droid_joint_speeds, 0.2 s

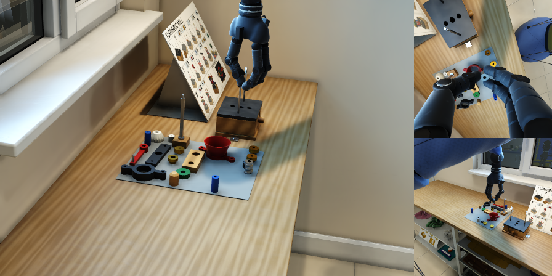R joints 115 30 -117 111 -69 17 9, 708 -116 215, -2 1 -100, -94 34 3, 3, tips 0 -15 176, 15 10 178, -15 11 178. Torso joints 641. Base. Camera 261 1483 814, 29 -86 -42, -94 -35 6

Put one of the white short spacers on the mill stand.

[0.12, 0.28, -0.13, -0.13, -0.09, 0.11, -0.98, 1.00, 0.000, 0.000, 0.000, 0.000, 0.000, 0.000, 0.000, 0.000, 0.000, 0.000, 0.000, 0.000, 0.00]
